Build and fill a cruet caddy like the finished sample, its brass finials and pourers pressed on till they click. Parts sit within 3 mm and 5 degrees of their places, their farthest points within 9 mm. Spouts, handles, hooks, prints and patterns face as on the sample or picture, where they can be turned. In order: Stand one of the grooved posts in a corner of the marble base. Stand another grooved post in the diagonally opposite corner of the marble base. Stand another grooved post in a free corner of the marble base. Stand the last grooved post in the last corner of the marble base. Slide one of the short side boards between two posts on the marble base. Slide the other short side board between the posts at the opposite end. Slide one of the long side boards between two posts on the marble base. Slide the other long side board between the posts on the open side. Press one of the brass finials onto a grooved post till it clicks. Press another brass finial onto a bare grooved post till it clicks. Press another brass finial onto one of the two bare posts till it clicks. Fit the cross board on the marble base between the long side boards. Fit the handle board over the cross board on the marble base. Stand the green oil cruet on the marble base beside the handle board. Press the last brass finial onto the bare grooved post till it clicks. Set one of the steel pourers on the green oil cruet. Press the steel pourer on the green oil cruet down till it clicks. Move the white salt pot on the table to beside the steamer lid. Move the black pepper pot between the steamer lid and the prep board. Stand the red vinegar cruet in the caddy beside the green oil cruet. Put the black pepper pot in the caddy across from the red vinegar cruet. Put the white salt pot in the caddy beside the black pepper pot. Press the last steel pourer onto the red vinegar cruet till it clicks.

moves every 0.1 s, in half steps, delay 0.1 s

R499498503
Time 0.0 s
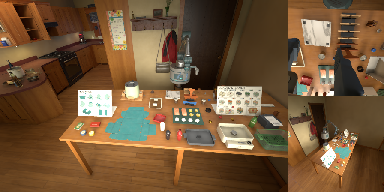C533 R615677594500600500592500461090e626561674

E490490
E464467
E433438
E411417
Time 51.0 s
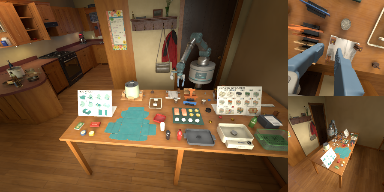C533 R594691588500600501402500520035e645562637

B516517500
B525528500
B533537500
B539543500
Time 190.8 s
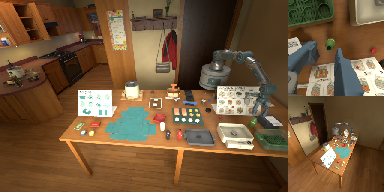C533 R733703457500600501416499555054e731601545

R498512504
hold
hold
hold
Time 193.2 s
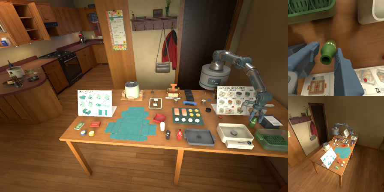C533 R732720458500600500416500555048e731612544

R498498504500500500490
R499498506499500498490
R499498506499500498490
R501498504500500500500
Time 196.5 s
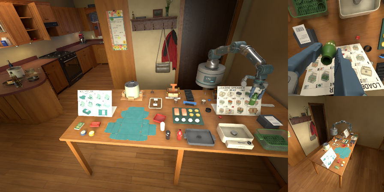C533 R723668479500600500416500555040e723579569

B457456500
B460460499
B466466499
B474474499
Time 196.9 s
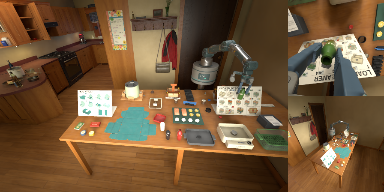C533 R713668504500600500416500555040e712581597

B484483500
hold
hold
hold
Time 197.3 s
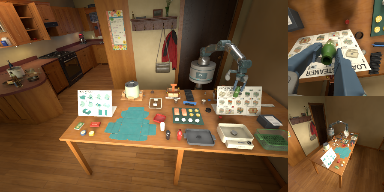C533 R710668509500600500416500555040e709581602

hold
hold
R497494507
hold
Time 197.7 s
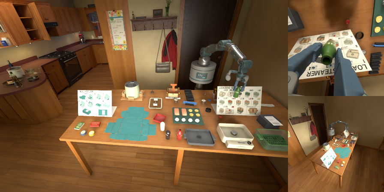C533 R711668509500600500416500555040e709580602

hold
hold
R496496505500502500500
R478498507500510500500
R456500510500520500500
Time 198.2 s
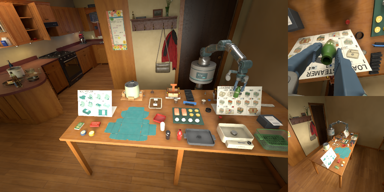C533 R710668509500600500417500555040e709580602

R427500515499532498500
R406502522499542498500
R389506531500548500500
R381510541501550501500
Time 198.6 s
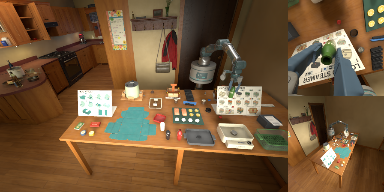C533 R697669511500600500431500572040e702578603

R379510549499548502500
R386510557500546500500
R400508560500550500500
R414510559502554501500
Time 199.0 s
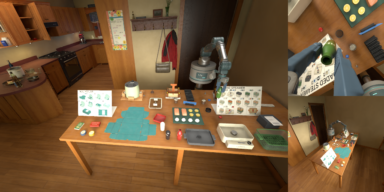C533 R672672520500600500460500592040e690572608

R425510556501558503500
R431510557500562500500
R429510565500564500500
R425512575500564500500
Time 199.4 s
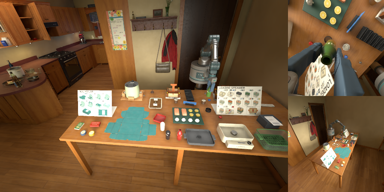C533 R655675532500600500501500600040e681567613

R421514584500564500500
R418516590502564499500
R416516593502564499500
R417518595500564500500
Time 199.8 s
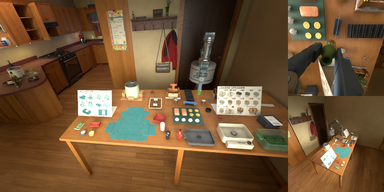C533 R639679548501600500547499588040e672561621

R417516595501564502500
R418516595501564501500
R419516592500564500500
R422516589500564500500
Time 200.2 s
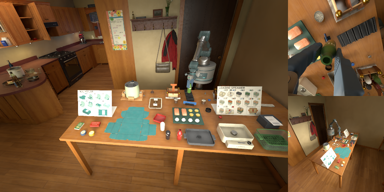C533 R619683570501600500585499552040e660558632

R430514581502564501500
R441514570502564501500
R450512560500558500500
R452512556500548502500
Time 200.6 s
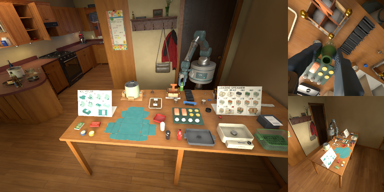C533 R606687584502600500599498513040e653558637

R455520553500528502500
R461528546
R477528528
R493522511
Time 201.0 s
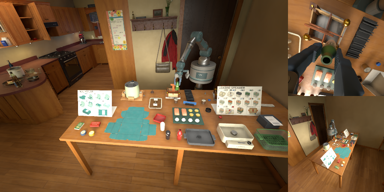C533 R595693596502600499599498490040e645561642

R502512502
hold
hold
hold
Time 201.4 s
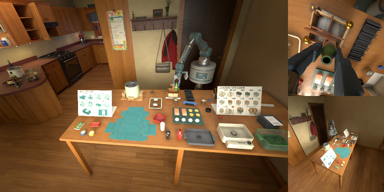C533 R594695597501600500600499490040e644562641

hold
R504496500
R506496497
hold
hold
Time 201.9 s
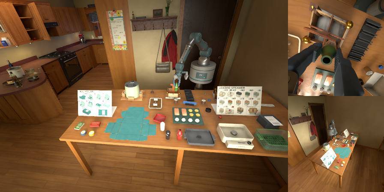C533 R595695596501600500600499490040e645562641

hold
R504508502
R504524502502500500500
R504540502
R504548502502500502500
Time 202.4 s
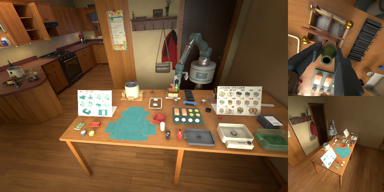C533 R595698596501600500600499490040e644564640

R507552505
R505548506
R502534504500500500500
R502522502
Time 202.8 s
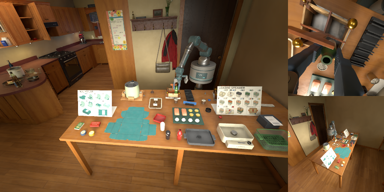C533 R595710597501600501600499490040e640572637

R504512500
R504508502
R502502502
hold
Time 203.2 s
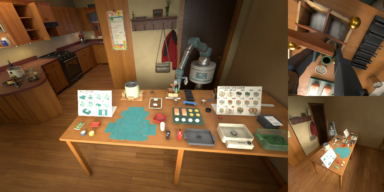C533 R595713597501600501600499490040e640574636

R502496500
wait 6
R500498502
R498502504498500500500
hold
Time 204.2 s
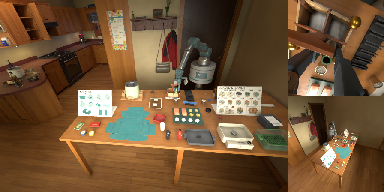C533 R595714597501600501600499490040e639575636

R502502502
hold
hold
R502498502
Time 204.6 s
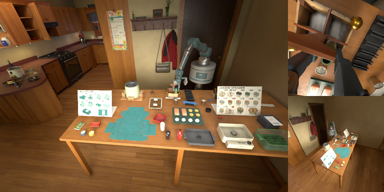C533 R595715597501600501600499490040e639575636

hold
R502498502500500498510
R502498502500500500507
hold
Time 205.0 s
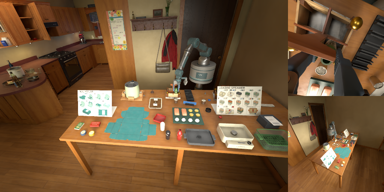C533 R595715597502600500600498490040e639575636

hold
hold
hold
R504476502
R506454501
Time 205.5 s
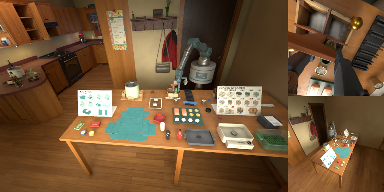C533 R595715597502600501600498490047e639574636

R506428499
R512418499
R533426489
R564448478
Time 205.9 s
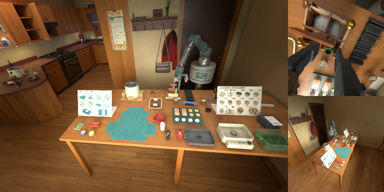C533 R596702597501600500600499490047e643566639

R595468464
R613480459500502500500
R623486462
R627490469
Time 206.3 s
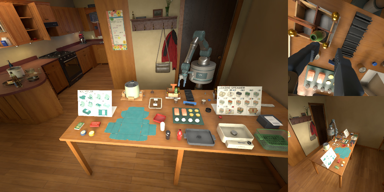C533 R616694589501600500599499490047e658555635

R630492478
R631494484
R630494492500502498500
R633494502500502498497
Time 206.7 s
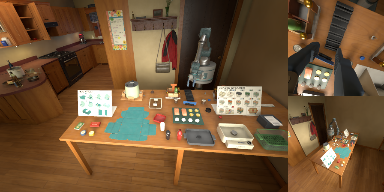C533 R643693585500600501599500489047e672549632

R632496509
R631496515
R629498521
R628498525500502498500
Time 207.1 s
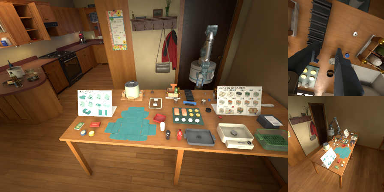C533 R667693586500600501599500488044e684545631

R628498527
R628498529
R629498528
R629498528500500498500
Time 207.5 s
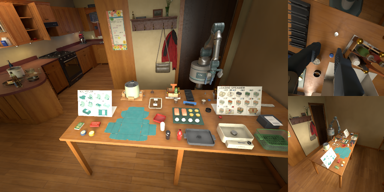C533 R694692591500600501599500488044e699542632

R627500528
R627500530500502498500
R627498530
R627496529
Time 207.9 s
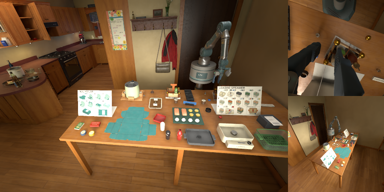C533 R724693598499600500599501487044e720540634

R627498529500500498500
R627500529500500498497
R627506527500502498500
R621514526
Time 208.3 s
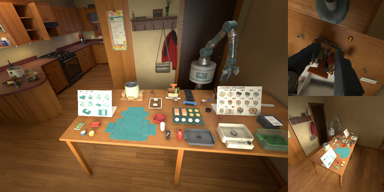C533 R747693603499600500599501486044e733540638

R598538522
R573564517
R542594510
R519610505
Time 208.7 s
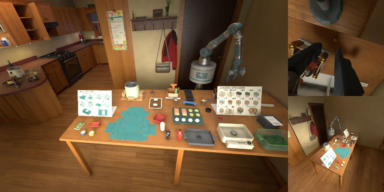C533 R768701608499600500599501486041e748548637

R504604501
R500586500
R498558502
R498534502
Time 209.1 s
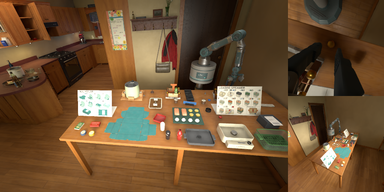C533 R771722608499600501599501485041e758565626

R498512502
R498502502
R500498502
hold
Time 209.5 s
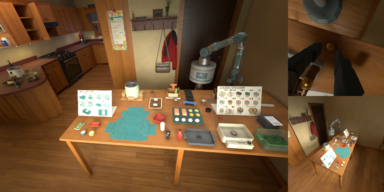C533 R771727608500600500599500486041e759569624

hold
hold
R496498503
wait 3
R494510503
